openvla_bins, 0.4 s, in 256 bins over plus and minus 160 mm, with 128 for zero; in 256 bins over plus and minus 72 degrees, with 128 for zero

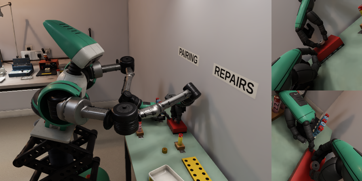R 210 148 1056, 1 93 38, -21 -37 91, 20, tips 14 27 124, 24 62 125, 6 63 125, -10 41 56, -22 41 51. L 120 167 1115, 42 84 34, -91 39 15, 0, tips 33 -78 95, 29 -110 121, 5 -40 64, -10 -38 59, -22 -38 54. Base. Camera 1402, -1 -92 -39

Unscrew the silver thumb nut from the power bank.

129 130 129 128 185 151 77 128 125 128 128 133 128 128 132 128 128 127 130 128 128 130 128 128 128 128 128 128 0 128 128 128 128 128 128 128 128 128 128 128 128 128 128 128 128 128 128
